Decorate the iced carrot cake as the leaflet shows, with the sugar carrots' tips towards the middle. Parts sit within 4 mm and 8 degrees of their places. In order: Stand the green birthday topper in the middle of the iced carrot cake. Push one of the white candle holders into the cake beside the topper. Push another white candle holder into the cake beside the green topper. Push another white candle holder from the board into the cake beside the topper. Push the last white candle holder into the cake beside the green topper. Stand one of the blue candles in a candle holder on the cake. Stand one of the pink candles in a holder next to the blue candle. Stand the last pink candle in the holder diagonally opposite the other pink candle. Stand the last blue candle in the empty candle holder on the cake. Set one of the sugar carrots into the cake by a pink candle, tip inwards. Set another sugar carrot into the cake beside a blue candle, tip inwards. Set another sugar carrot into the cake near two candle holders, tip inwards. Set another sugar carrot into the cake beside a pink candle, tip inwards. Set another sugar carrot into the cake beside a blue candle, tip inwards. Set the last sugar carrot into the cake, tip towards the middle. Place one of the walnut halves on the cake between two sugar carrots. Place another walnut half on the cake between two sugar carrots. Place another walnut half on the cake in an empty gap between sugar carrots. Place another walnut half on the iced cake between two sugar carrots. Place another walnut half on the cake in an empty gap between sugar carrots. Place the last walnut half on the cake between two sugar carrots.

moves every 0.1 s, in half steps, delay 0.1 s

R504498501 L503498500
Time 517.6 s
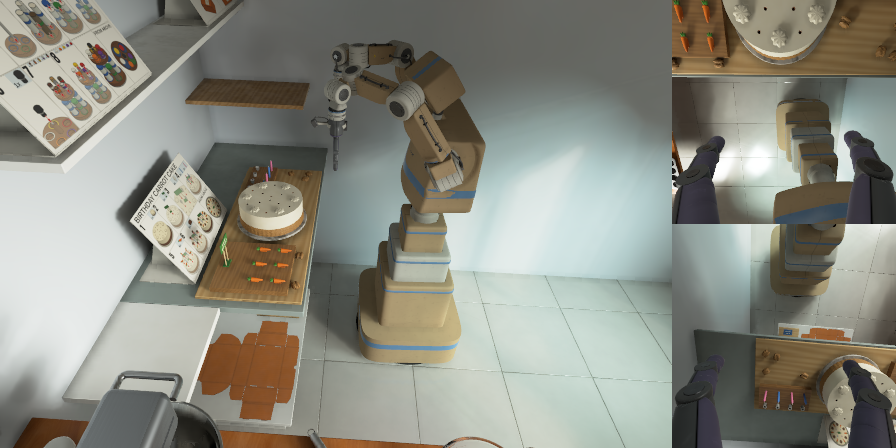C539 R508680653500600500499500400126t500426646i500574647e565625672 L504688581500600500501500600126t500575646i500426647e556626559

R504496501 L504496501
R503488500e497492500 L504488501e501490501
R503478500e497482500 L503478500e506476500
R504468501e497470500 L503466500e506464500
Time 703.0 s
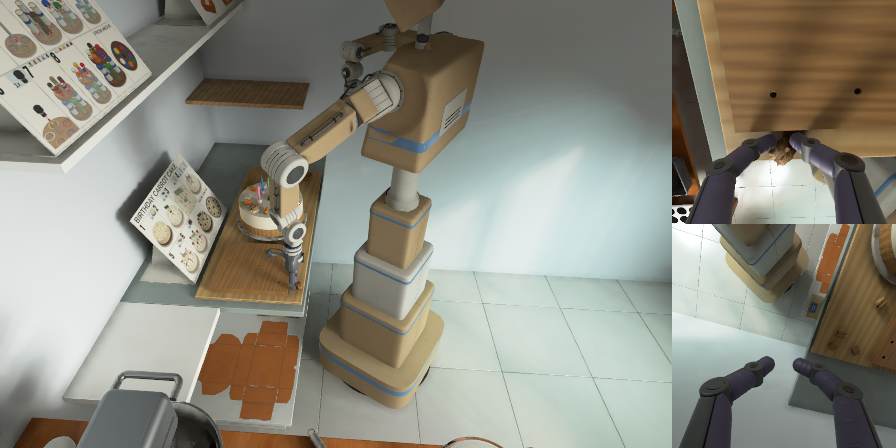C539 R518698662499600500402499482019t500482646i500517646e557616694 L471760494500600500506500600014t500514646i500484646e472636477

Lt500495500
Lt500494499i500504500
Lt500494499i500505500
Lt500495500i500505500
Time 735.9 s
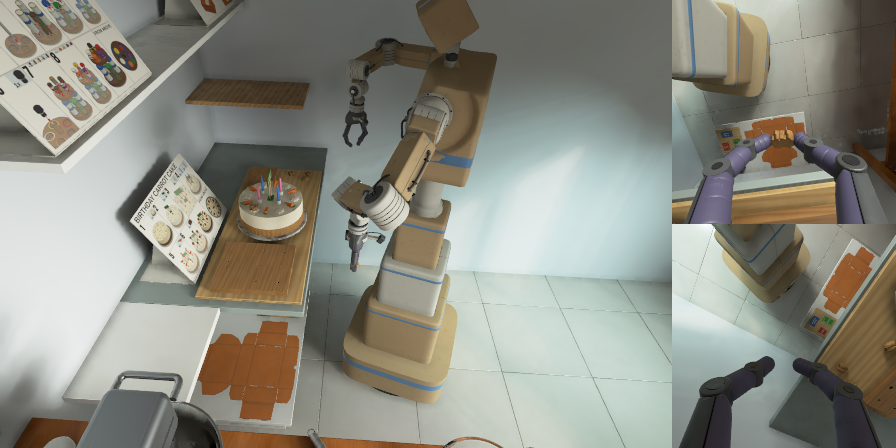C539 R524710651500600500408500460019t500482646i500517646e555629691 L521741499500600500482500402021t500518646i500480647e533649453

hold
R501494501
hold
hold
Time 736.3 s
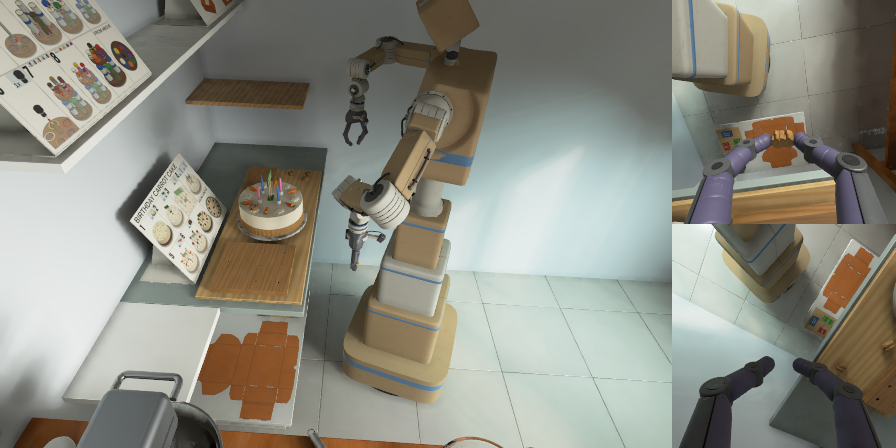C539 R524710651499600500408499460019t500482646i500517646e555627691 L521741499500600500482500402021t500518646i500480647e533648453

L501494501500502500500
L492488500500518500500
L479480499500538500500
L460468495500564500500
L448458494500584500500
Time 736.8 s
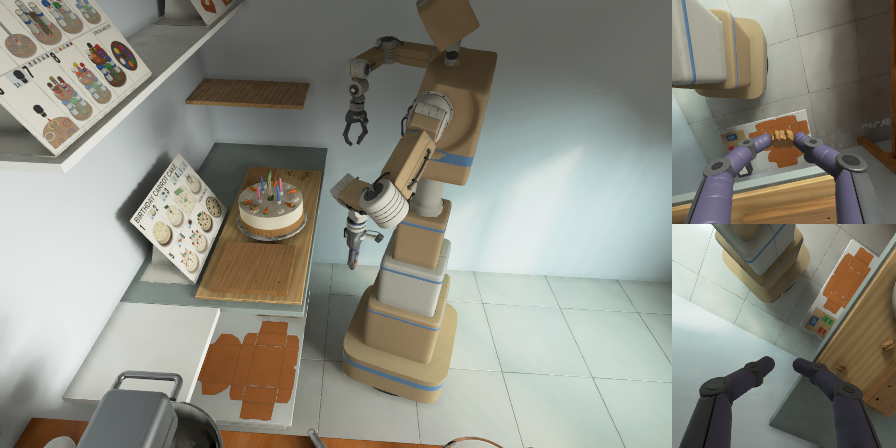C539 R524710651499600500408499460019t500482646i500517646e555627691 L519739499500600500469500405021t500518646i500480647e532647453

L439454494500600500500e473478508
L436454494499604499500e465474511
L436462500494598497500e452484524
L439472506489590497500e441496538
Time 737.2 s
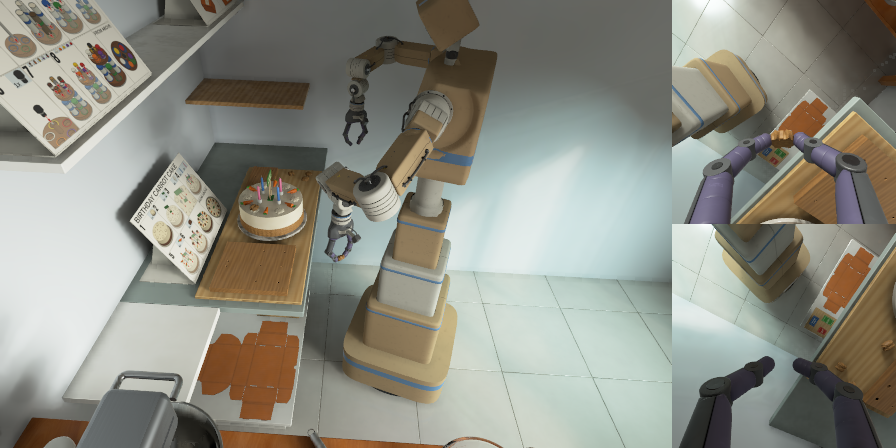C539 R524710651499600500408499460019t500482646i500517646e555627691 L506731498501600500417500444021t500518646i500480647e527642454

L441480513483582498500e430490550
L442488517479572499500e422478561
L442494520473568502500e418474574
L438498521469570506500e424480582
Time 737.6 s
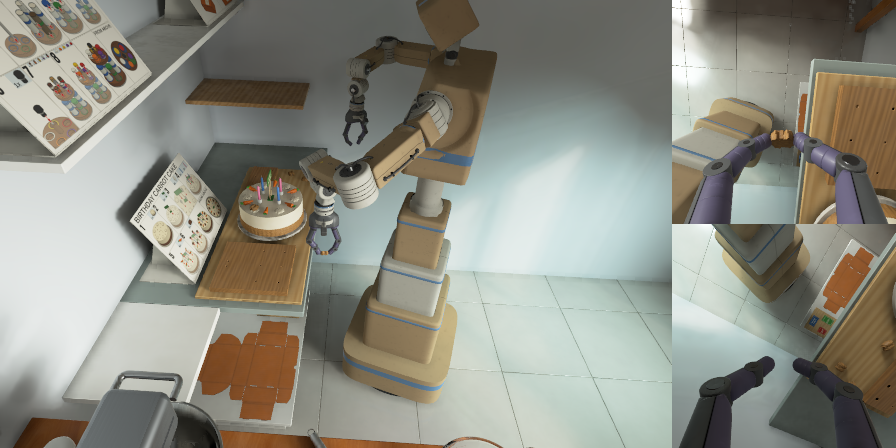C539 R524709651499600500408499460019t500482646i500517646e555627691 L494727500500599490400500501021t500518646i500480647e514639464

L429504529462582514500e425480599
L419510533457594522500e432486609
L413510533458598532500e455500587
L420512532465592536500e479514551
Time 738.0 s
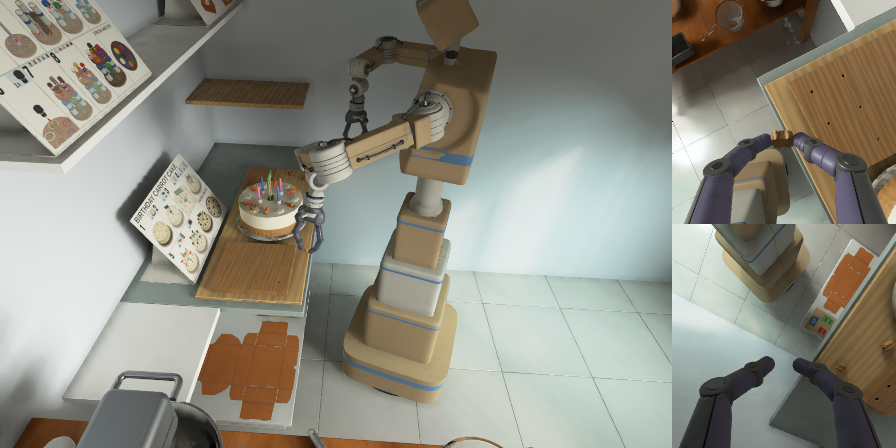C539 R524710651499600500408499460019t500482646i500517646e555627691 L475729505475591468422500563021t500518646i500480647e497635487

L440514525477574533500
L454516519484560532500
L459516517487552531500e515518470
L471514511492538528500e514508474
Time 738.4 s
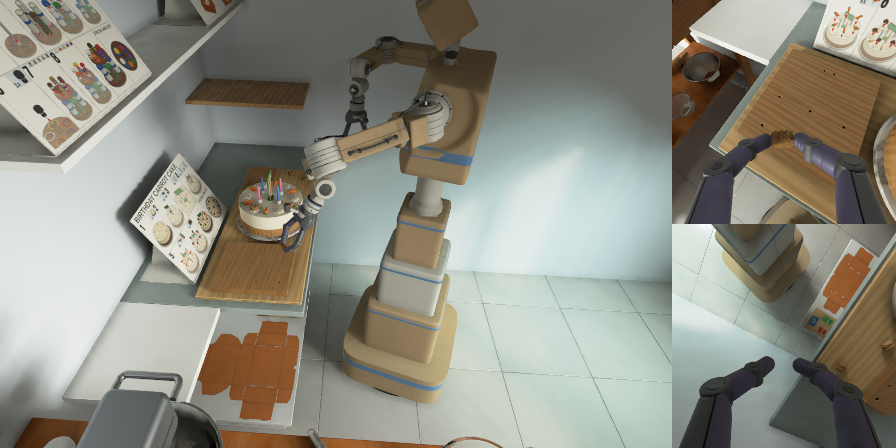C539 R524710651499600500408499460019t500482646i500517646e555627691 L462732510444579474459500591021t500518646i500480647e497638488

L485514505496524524500e505502491
L493512504499514521500
L496514507499512518500e491506524
L493514507499512518500e500520511
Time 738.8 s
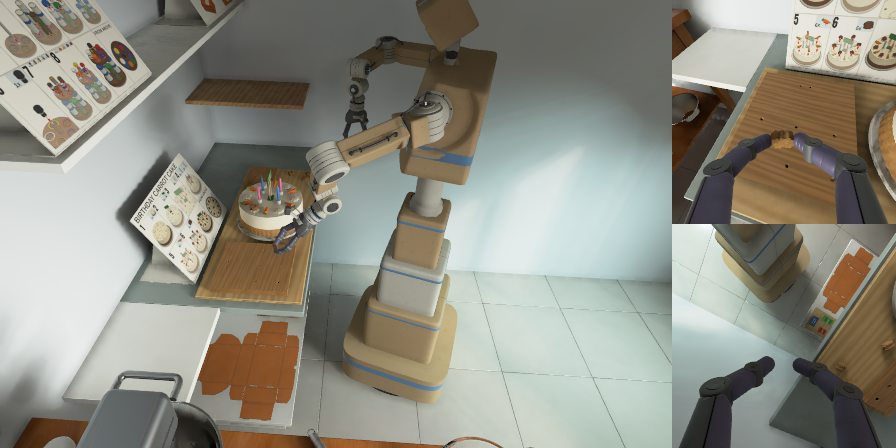C539 R524709651499600500408499460019t500482646i500517646e555627691 L456735511427566483478501597021t500518646i500480647e498639487

L495518509500512517500e517542491
L494516500499512518500e529562481
L493512496498512520500e531570491
L490520496496512527500e532584516
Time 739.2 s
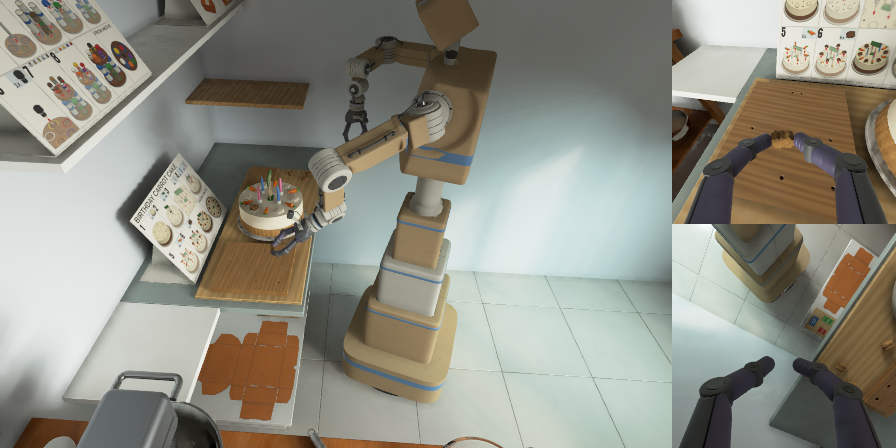C539 R524710651499600500408499460019t500482646i500517646e555627691 L454738513419557488485500599021t500518646i500480647e501647486

L489536497497514538500e545612546
L489548497498516548500e565630562
L490546502498514548500e582626562
L494538506500512541500e595610554
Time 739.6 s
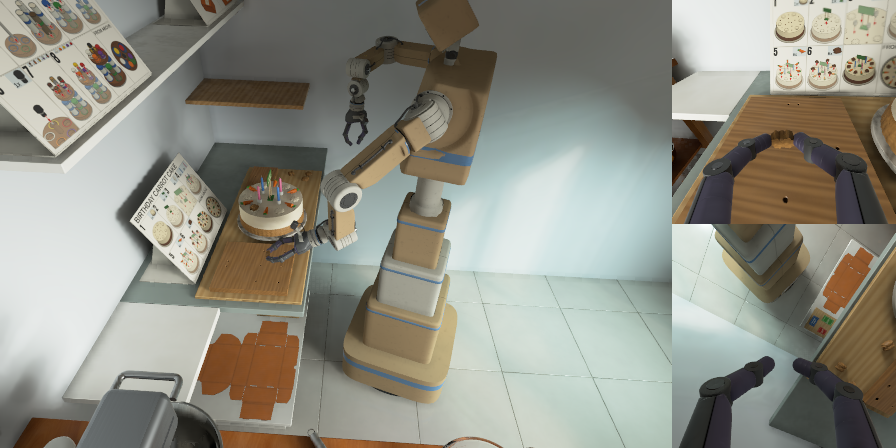C539 R524710651499600500408499460019t500482646i500517646e555627691 L450745512407536495495501600021t500518646i500480647e510667492

L500530500501508531500e597590546
Le564552528
L508506494500500506500
L506500497501498501500
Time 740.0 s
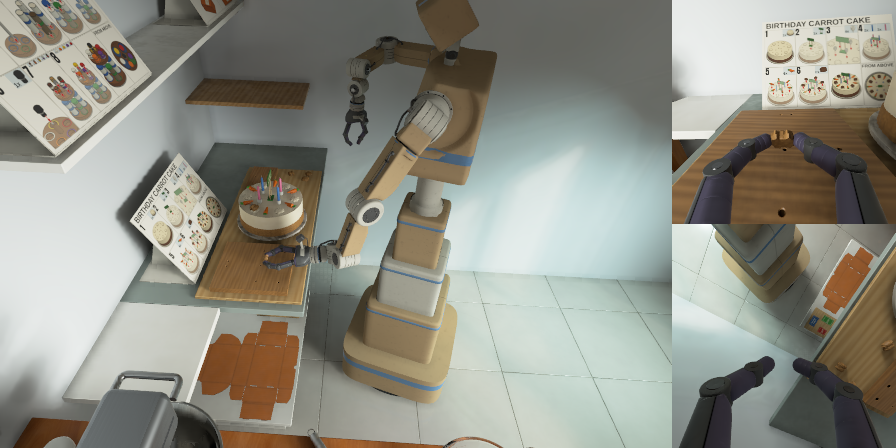C539 R524710651499600500408499460019t500482646i500517646e555627691 L448750513401514501501500600021t500518646i500480647e527685501

L504500498
hold
hold
L504502498
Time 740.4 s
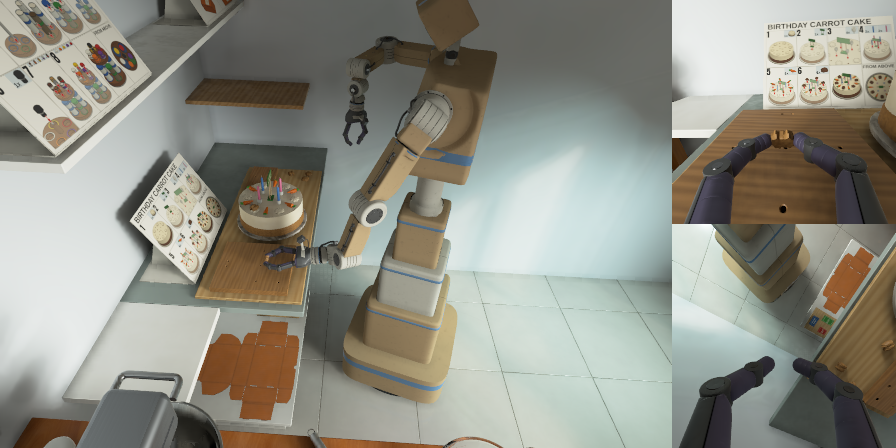C539 R524710651499600500408499460019t500482646i500517646e555627691 L448751513401514501501500600021t500518646i500480647e528686502

L504506498500498500500
L503506500
L503506500
L503508500499500499500
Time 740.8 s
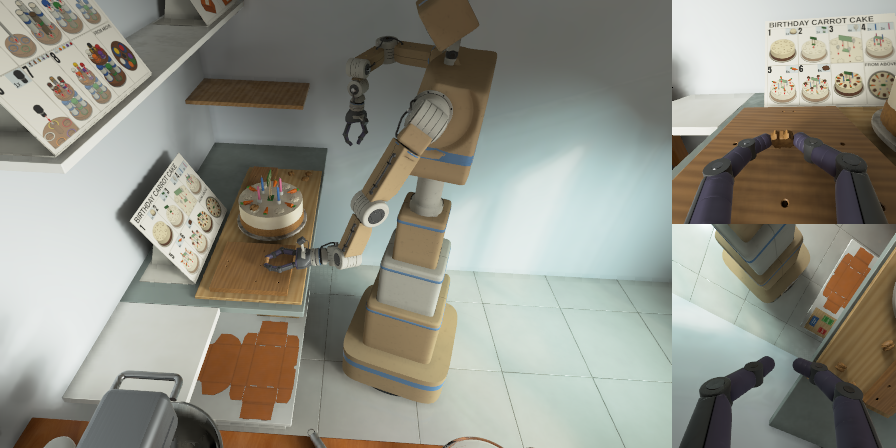C539 R524710651499600500408499460019t500482646i500517646e555627691 L448752512401513500500500600021t500518646i500480647e530687503

L504508498e516510510
L503506500e519512512
L503508500e516510512
L504508498501500499500e510506512
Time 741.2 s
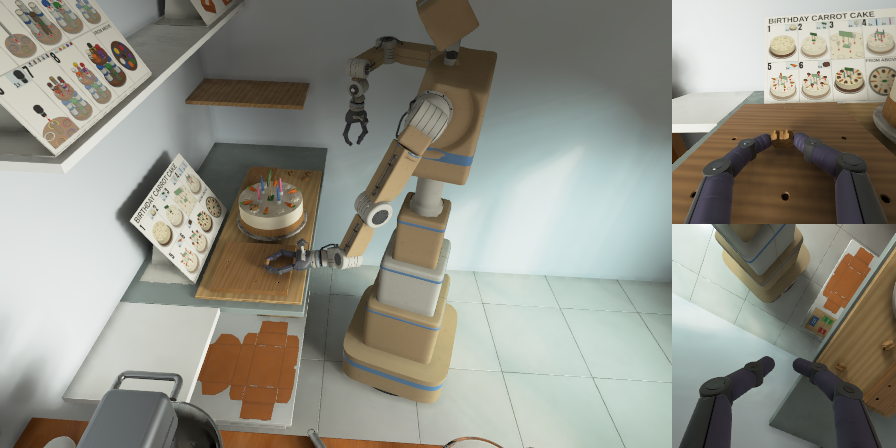C539 R524710651499600500408499460019t500482646i500517646e555627691 L448755512401514500500500600021t500518646i500480647e534690506

L503506500i500503499e504502510
L501500501500500500500t500499500i500501500e500500506
Lt500502500i500499500
L503496500t500504500i500496500
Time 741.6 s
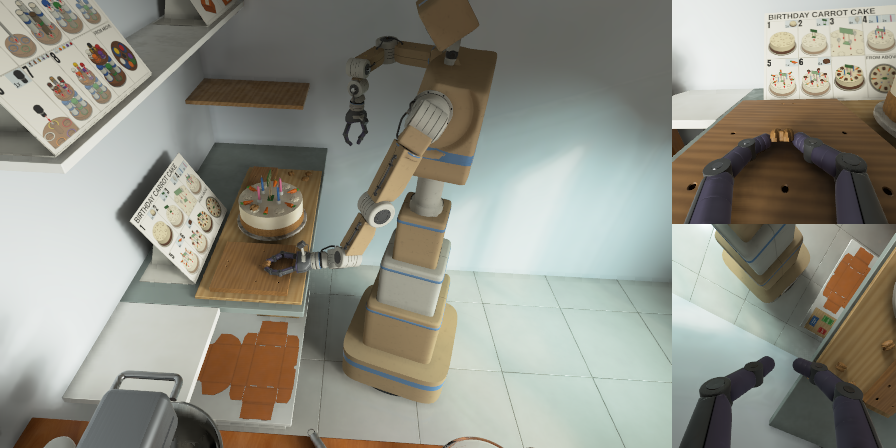C539 R524710651499600500408499460019t500482646i500517646e555627691 L448757512401514500500500600022t500518646i500479647e535690507

L503496500t500507500i500494500
Lt500508500i500494500
Li500497499
hold
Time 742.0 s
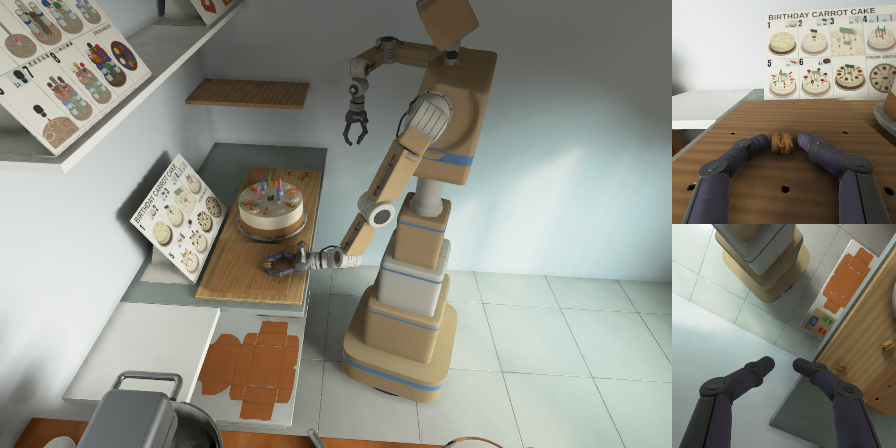C539 R524710651499600500408499460019t500482646i500517646e555627691 L448757512401514500500500600034t500525647i500474647e535690507

hold
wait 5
L503494500
hold
hold
